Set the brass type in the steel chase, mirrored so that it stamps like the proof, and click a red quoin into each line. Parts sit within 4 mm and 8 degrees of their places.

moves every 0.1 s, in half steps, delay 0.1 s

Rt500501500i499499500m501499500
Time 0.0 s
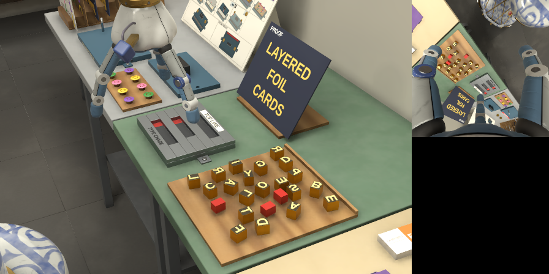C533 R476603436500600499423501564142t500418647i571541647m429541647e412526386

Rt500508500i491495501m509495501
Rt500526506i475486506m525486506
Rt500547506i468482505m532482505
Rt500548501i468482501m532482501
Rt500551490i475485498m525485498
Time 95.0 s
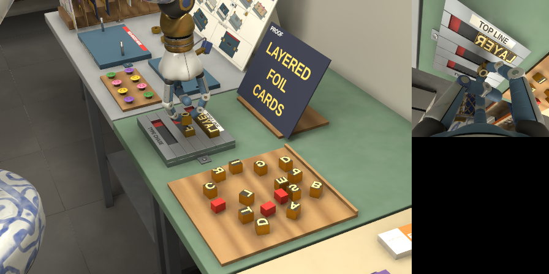C533 R481657516500600500542500409029t500529603i518511647m484509647e426552473

hold
hold
R501504497503494503500
R501508497506490504500
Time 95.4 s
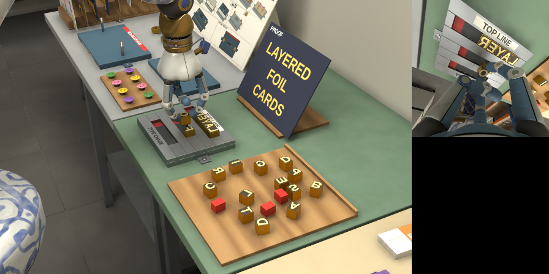C533 R480658517500600500543500410029t500528603i518511647m484509647e426552473

R501516497
R499520498
R500520500
R502516499
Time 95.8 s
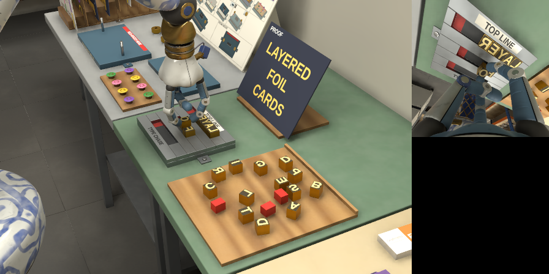C533 R480661516498600502547503412029t500528603i518511647m484509647e428553472

R502512499
R500508500
R500504500
hold
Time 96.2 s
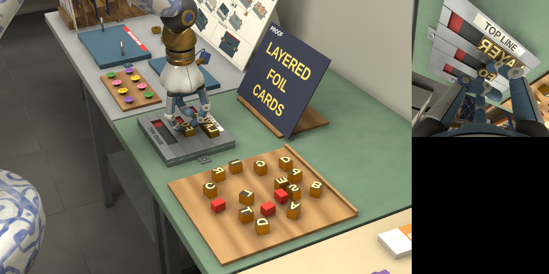C533 R481664516498600502547503412029t500528603i518511647m484509647e429555473

hold
hold
Ri504502500m494504500
Ri507504500m494503499
Rm494503499
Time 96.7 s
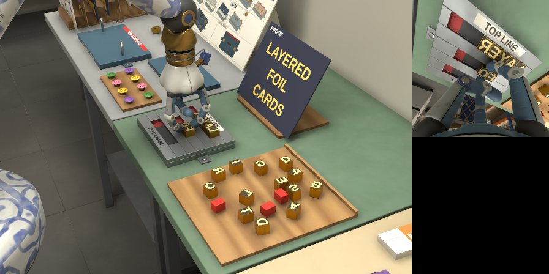C533 R481664516498600502547503412030t500528603i518511647m483510647e429555473

Ri504502500m496502500
Ri501500500m499501501
R500500500i499498501m501500501
Ri497497501
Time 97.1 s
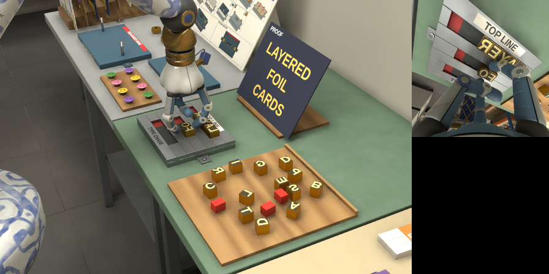C533 R481664516498600502547503412038t500529603i523514646m477513646e429555473

Ri496496501
Ri498498500
Ri500501500
hold
Ri502502500
